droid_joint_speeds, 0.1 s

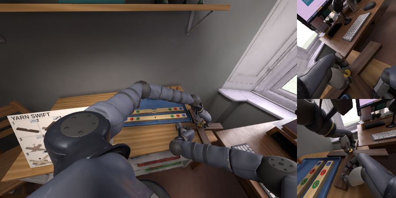R joints 75 -12 -130 83 -164 81 13, 522 146 34, 55 58 -60, 74 -68 2, 1, tips 19 34 123, 17 56 124, 6 44 73, -10 41 65, -21 39 58. L joints 71 29 -92 72 91 -39 -22, 615 76 42, 0 1 -100, -51 86 1, 20, tips 16 -29 124, 23 -63 125, 5 -65 125, -10 -42 56, -22 -42 51. Torso joints 702. Base. Head 46 44. Camera 104 58 638, 50 52 -69, 72 -69 0

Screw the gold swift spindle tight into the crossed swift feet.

[0.00, 0.01, 0.00, 0.00, 0.00, -0.01, 0.00, 0.94, 0.000, 0.000, 0.000, 0.000, 0.000, 0.000, 0.000, 0.000, 0.000, 0.000, 0.000, 0.000, 0.000, 0.000, 0.000, -0.16, -0.47, 0.57, -1.09, 0.96, -1.22, -2.54, 0.95, 0.000, 0.000, 0.000, 0.000, 0.000, 0.000, 0.000, 0.000, 0.000, 0.002, -0.011, -0.013, 0.000, 0.000, 0.000, 0.000, 0.000, 0.000, 0.00, 0.00, 0.00]
